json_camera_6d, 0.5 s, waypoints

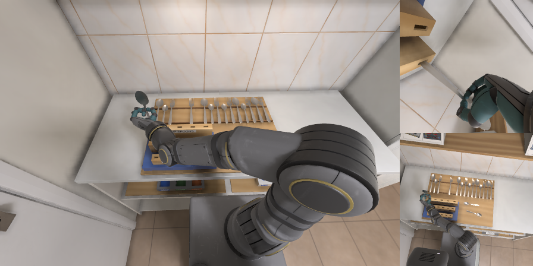R -185 -89 534, -5 -79 61, -100 2 -7, 0, tips 15 30 90, 16 46 91, 5 37 56. Base. Head -2 53. Camera 594, 0 -60 -80
{"arm": {"position": [-0.185, -0.089, 0.534], "rotation": [-0.041, 0.612, 0.790, -0.998, 0.017, -0.066], "gripper": 0.000, "thumb": [0.015, 0.030, 0.090], "index": [0.016, 0.046, 0.091], "middle": [0.005, 0.037, 0.056]}, "base": [0.000, 0.000, 0.000], "head": [-0.034, 0.927]}

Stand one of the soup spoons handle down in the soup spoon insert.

{"arm": {"position": [-0.185, -0.064, 0.566], "rotation": [-0.045, 0.592, 0.805, -0.998, 0.016, -0.067], "gripper": 0.000, "thumb": [0.016, 0.033, 0.089], "index": [0.016, 0.044, 0.090], "middle": [0.005, 0.037, 0.056]}, "base": [0.000, 0.000, 0.000], "head": [-0.034, 0.927]}
